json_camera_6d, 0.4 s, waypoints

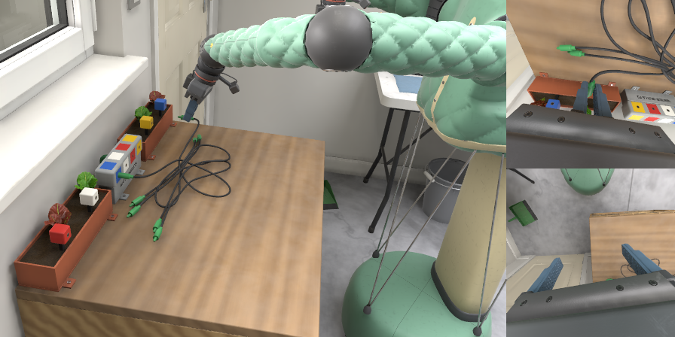R 212 -350 1418, -8 86 51, 4 52 -86, 110. L -183 -150 1400, -42 76 50, -20 46 -87, 12. Camera 710, 8 -86 -51
{"right": {"position": [0.212, -0.350, 1.418], "rotation": [0.996, 0.048, 0.071, 0.036, 0.516, -0.856], "gripper": 0.110}, "left": {"position": [-0.183, -0.150, 1.400], "rotation": [0.886, 0.462, 0.036, -0.204, 0.458, -0.865], "gripper": 0.012}}

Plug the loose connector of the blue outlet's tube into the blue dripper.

{"right": {"position": [0.211, -0.351, 1.419], "rotation": [0.996, 0.049, 0.071, 0.036, 0.516, -0.856], "gripper": 0.110}, "left": {"position": [-0.190, -0.197, 1.481], "rotation": [0.886, 0.462, 0.048, -0.195, 0.465, -0.863], "gripper": 0.000}}
